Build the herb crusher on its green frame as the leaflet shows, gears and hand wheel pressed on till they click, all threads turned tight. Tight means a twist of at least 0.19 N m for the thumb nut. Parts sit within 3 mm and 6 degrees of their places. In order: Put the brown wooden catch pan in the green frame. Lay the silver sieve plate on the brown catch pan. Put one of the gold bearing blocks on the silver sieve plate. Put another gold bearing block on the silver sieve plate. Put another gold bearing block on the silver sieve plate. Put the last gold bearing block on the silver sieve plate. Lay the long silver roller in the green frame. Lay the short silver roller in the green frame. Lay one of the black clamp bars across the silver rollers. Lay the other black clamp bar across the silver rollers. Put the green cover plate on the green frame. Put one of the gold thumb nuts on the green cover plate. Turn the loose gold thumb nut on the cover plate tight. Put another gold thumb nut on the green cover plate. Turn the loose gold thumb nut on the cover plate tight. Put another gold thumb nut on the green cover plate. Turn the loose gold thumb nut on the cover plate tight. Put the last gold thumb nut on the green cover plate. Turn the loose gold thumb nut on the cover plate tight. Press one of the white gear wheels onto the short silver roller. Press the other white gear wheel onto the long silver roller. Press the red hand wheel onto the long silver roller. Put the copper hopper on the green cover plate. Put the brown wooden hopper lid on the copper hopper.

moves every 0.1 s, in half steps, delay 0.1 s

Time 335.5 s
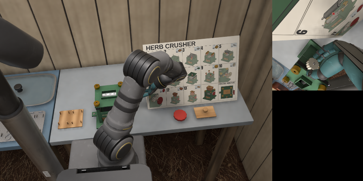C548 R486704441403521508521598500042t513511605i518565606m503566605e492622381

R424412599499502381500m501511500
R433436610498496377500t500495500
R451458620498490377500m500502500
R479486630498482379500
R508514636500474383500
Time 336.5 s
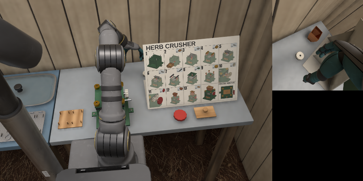C548 R490706486500600499597501523063t513501605i518577606m503577605e475633404

R585604539502486499500
R554576519500492500500
R531544507500496500500
hold
hold
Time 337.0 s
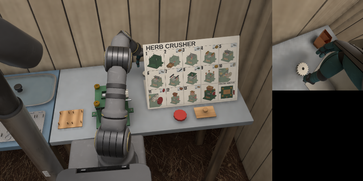C548 R501720491500600500596500530063t513501605i518577606m503577605e478639410

hold
hold
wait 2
R501500498
hold
R501500498
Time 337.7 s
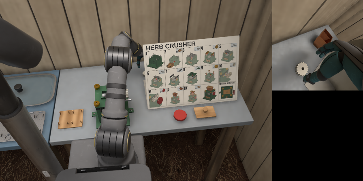C548 R501720491500600500596500530063t513501605i518577606m503577605e479639409

R502500499
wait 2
R500524500t500505500i500496500m500495500
R499550502
R498568501m500495500
R499568502t500504500i500496500m500495500
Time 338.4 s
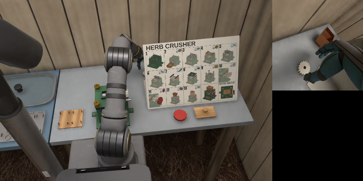C548 R501726491500600500596500529055t513506605i518573606m503573605e478642411

R498556501t500504500i500496500m500495500
R500544500t500504500i500496500m500495500
R500526500t500504500i500496500m500495500
Rt500504500i500496500m500495500
Rt500504500i500495500m500495500
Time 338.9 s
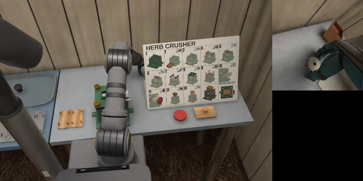C548 R501735491500600500596500530043t513511605i517568606m503565605e478646414

Rt500504500i500495500m500495500
Rt500504500i500495500m500495500
Rt500504500i500494500m500495500
Rt500504500i500494500m500495500
Rt500504500i500494500m500495500
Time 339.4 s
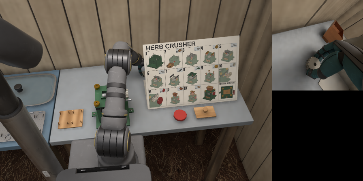C548 R501735491500600500596500530031t513515605i517560606m503559606e478646414

Rt500499500i500494500m500500499
Rt500504499i500497499m500498499
Rt500512498i500494498m500496499
R498496499t501521495i500490496m500493498
R478470490499502502500t501521495i500488497
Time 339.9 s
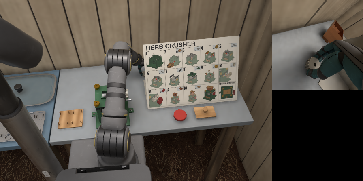C548 R501735491500600500596500530028t513516604i518557605m503557605e478646414

R454440479495506504500t502521495m500492498e495464476
R427410460490512509500i499488497m500492497
R412394443486518515500
R406386426482526524500
R412382412478532532500
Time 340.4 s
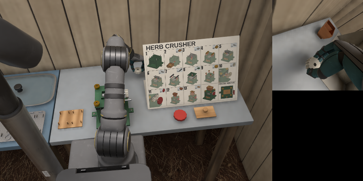C548 R487718483492600495597508521028t513517605i517557605m503557605e475636407

R428384396480536544500
R449392382482538558500
R485414364487536579500
R519442352491532599500
R558484355498522616500
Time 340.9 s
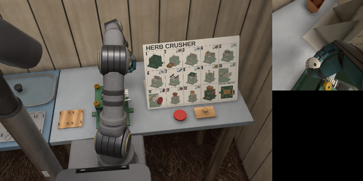C548 R477699458450586491586550495028t514517605i517557605m503557605e479621386

R584520365506514622500
R602558383511502624500
R602582397516494621500
R568590416515490604500
R524582436512490580500t500520495e619576534
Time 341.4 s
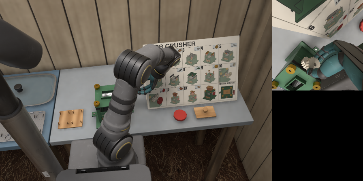C548 R494709433401514494514599498028t514517605i517557605m503557605e498625382

R496554459506494548500
R490528480
hold
R498502499
hold
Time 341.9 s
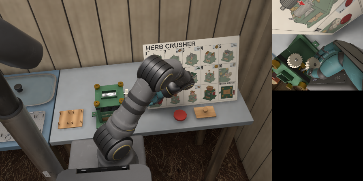C548 R492713429400499492499600500028t513517605i517557605m503557605e507631385

hold
R492500500499498498500t501526492i500484494m501491496
R483498499499496498500t501527491i500483494m501490496
R477498499t501528491
R477498499t501525493i499486495m501491497
R479500498499498498500t500519495i498489497m501492498
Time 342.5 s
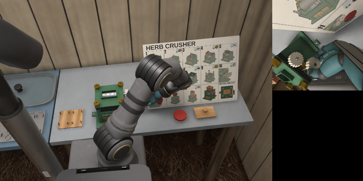C548 R489713428400500491500600500027t513517604i519556605m503557605e506630385

R480500498t501519495
Ri499489497
R492500500500500500500m500491497
Rt502522494i499487496m500490496
Rt502524493i499486495
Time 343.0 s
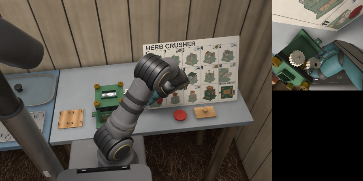C548 R488713428400501490501600500026t512518604i518556605m503557605e505630384

Rt502527491i499484494m501489495
Rm501489496
R498500501i499485495
R506498500
R515498502
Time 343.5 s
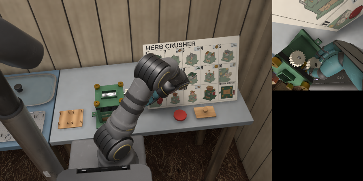C548 R488713428401501490501600500026t513518604i517556605m503557605e505630385

R523500501
R524500503t501519495i500489497m501491497
hold
hold
hold
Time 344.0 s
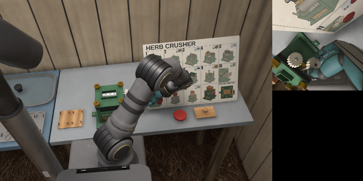C548 R491713428401501490501600500026t513518604i518556605m503557605e506631385

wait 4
R499498502
hold
hold
hold
R494498502500498500500
R490498501
R484498501500496500500
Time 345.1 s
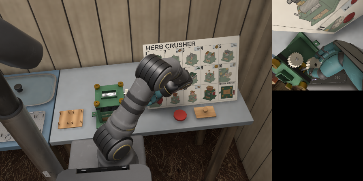C548 R490713429401501489501600500026t513518604i518556605m503557605e506631385

R481500500
R479500500
R481500500
hold
hold
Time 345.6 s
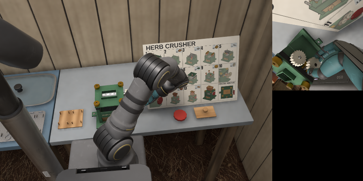C548 R487713428401501488501600500026t513518604i518556605m503557605e505630385

hold
R498500501t502519495m501490496
hold
hold
R487498500
R477498499
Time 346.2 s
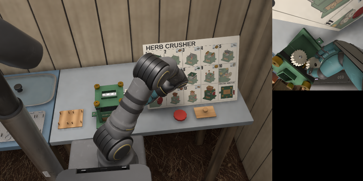C548 R486713428401501488501600500026t514518604i518556605m504557605e504629385

R468498497
R468500497
R472500498
R479500498
R485500500t501522494i499487496
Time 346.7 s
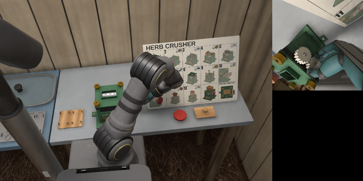C548 R481713428401501488501600500026t514518604i518556605m504557605e502628384

R487498500t501524493i499486496m501489496
R489498499500500500500t502527491i499484494m501488495
hold
R496500501
R502500501i499485495
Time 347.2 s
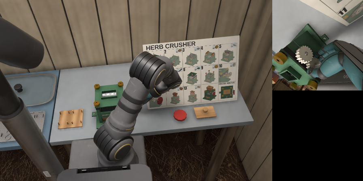C548 R480713428401501489501600500026t514518604i518555605m504557605e502628384

R509500501
R513498500
R513498502
hold
hold
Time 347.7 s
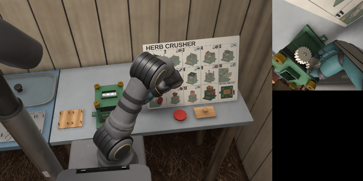C548 R481713428401501488501600500026t514518604i518556605m504557605e502628385

hold
R502500501t500514497i499492498m500494498
R507500502501500498500t500499500i500499500m500499500
R536500501500500487500i500501500m500501500
R571498501504498474500t500499500i500501500m500501500
R606496497506494446500t500499500i500502500m500502500
R621496492511492419500t500496500i500507500m500506500
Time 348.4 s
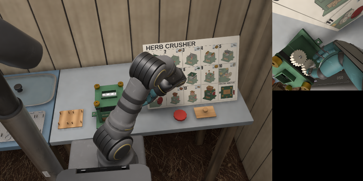C548 R491713428402514488513599502029t514516604i518557605m504558605e501627383

R624496487515490399500t499491500i500512500m500511500
R623496485519490392500t499487500i499516500m500516500
R618498483520488389500t499484500i499518500m499518500
R614500484520488389500t499483500i499519500m499519500
R606504484522488393500t500487499i500511500
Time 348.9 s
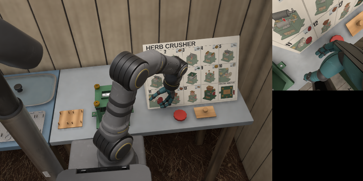C548 R519716424443582488580558516075t513496605i518583606m503583606e487618373

R600506484523490399500i500508499
R584510487521490412500
R566514490520490429500
R547518496516490445500m500501500
R527514500
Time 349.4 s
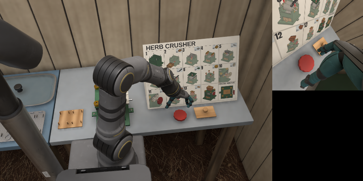C548 R536718422492600497596508525081t513491604i518588605m503587606e480616368

R511508503507496483500
R502502501
hold
hold
R500504500t500501500i500499500
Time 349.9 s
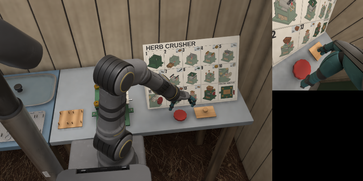C548 R537719422500600501596500527081t513491604i518588605m503588606e480616369

R499526502t500508501i500495501m500496500
R498550501498500499500
R498568501i500494500
R500568500t500504500m500496500e542520550
R500558500t500504500i500497500m500496500
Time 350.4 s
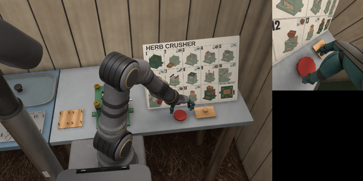C548 R537729422500600499596500527070t513500605i518580605m503584606e485618376

R501544502i500496500m500496500
R499528502t499504500i500495500m500496500
Rt499504500m500495500
Rt500504500i500496500
Rt500504500i500495500m500495500
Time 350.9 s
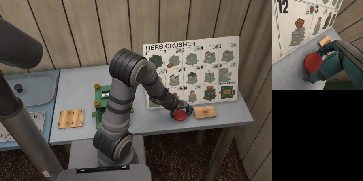C548 R537734422500600500596500527057t513505605i517574605m503576606e489620380

Rm500495500
Rt500503500i500496500m500495500
Rt500499500i501500500m500495500
Rt500504500i500498500m500499500
Rt500512499i500493499m500497499
Rt501521498i499487499m500495499
Rt501521498m500494499
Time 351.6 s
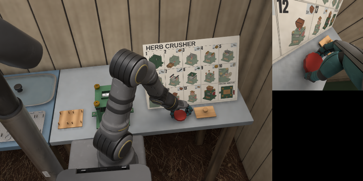C548 R537734422500600500596500527051t513508605i518570605m503572605e489620380

Rt501522497i500486499m500491499
R500494500498502507500i500485498
R500484500494504521500m501491499
R499474502491504532500
R496468507491504538500
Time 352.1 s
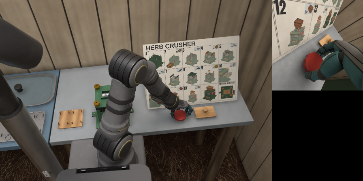C548 R537733421492600497596509525049t512509605i518569605m503572605e488619378

R483466512489504547500
R467464514487506559500
R451462519486506569500
R434460522485508582500
R404452527482508600500e561524500
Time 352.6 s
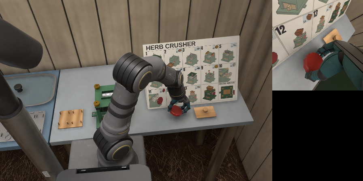C548 R529725424454588489586547518049t512509605i519569605m503572605e494620374

R375446530481510615500e572536509
R352446529482512625500e580546515
R350454523481512623500e581554519
R366468514485512614500
R397482506488510591500
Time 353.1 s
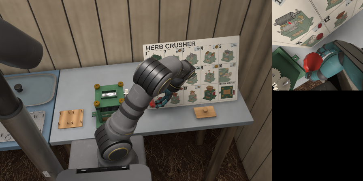C548 R500714429404526488526596504049t512509605i519569605m503572605e508628376

R439492500493506559500
R470498499
hold
Rt503521496
hold
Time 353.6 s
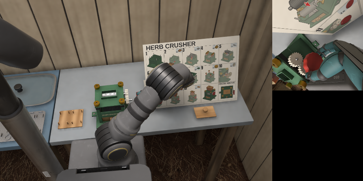C548 R493712429400501490501600501049t512509605i519569605m503572605e514633378

hold
hold
hold
R500502500
hold
hold
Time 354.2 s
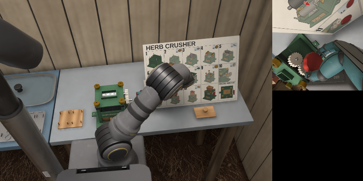C548 R493712429400501490501600501049t514509604i519569605m503571605e514633378

Rt500521497i498486498m501493499
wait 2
R489500497t501525496i499484498m501491499
R480498496t502528495i500482497m501490498
R474498496
R476498497i499481497
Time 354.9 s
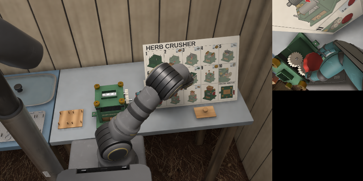C548 R491712428400501490501600501049t513509604i518569605m504572605e513632378

R479500498
R481500500
hold
hold
hold
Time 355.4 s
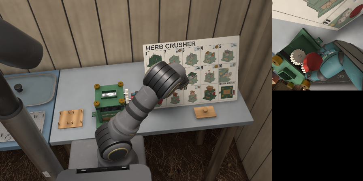C548 R487712428400501490501600501049t513509604i518569605m504571605e512631377

hold
R492498500
R485498498
R479500498
R481500500
R485500500
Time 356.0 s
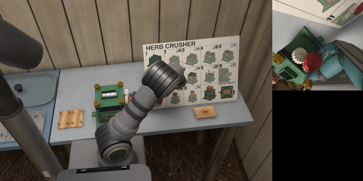C548 R484712428400501490501600501049t513509604i518569605m504571605e511630377

R487498500
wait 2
R496500501
R504500501
R509500501
R513498500
